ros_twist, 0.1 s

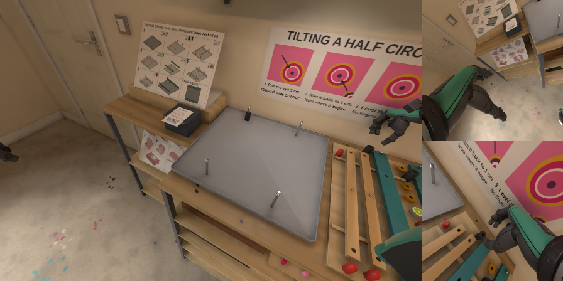R 405 -710 104, 1 0 -100, 94 -34 1, 37, tips 15 21 124, 24 73 125, 6 73 125, -10 40 66, -21 39 60. L 397 323 218, 0 -1 -100, -93 37 0, 96, tips 15 12 123, 21 -106 124, 4 -106 125, -13 -107 122, -28 -104 102. Base. Head -15 38. Camera 121 -23 490, 70 -20 -68, -26 -97 2

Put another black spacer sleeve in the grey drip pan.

right_twist: {linear: {x: -0.002, y: -0.006, z: -0.074}, angular: {x: 0.00, y: 0.00, z: 0.00}}
right_gripper: {position: 0.037}
right_thumb: {thumb_x: 0.000, thumb_y: 0.000, thumb_z: 0.000}
right_index: {index_x: 0.000, index_y: 0.000, index_z: 0.000}
right_middle: {middle_x: 0.000, middle_y: 0.000, middle_z: 0.000}
right_ring: {ring_x: 0.000, ring_y: 0.000, ring_z: 0.000}
right_little: {little_x: 0.000, little_y: 0.000, little_z: 0.000}
left_twist: {linear: {x: 0.000, y: 0.000, z: 0.000}, angular: {x: 0.00, y: 0.00, z: 0.00}}
left_gripper: {position: 0.096}
left_thumb: {thumb_x: 0.000, thumb_y: 0.000, thumb_z: 0.000}
left_index: {index_x: 0.000, index_y: 0.000, index_z: 0.000}
left_middle: {middle_x: 0.000, middle_y: 0.000, middle_z: 0.000}
left_ring: {ring_x: 0.000, ring_y: 0.000, ring_z: 0.000}
left_little: {little_x: 0.000, little_y: 0.000, little_z: 0.000}
cmd_vel: {linear: {x: 0.000, y: 0.000}, angular: {z: 0.00}}
head: {pan: 0.00, tilt: 0.00}
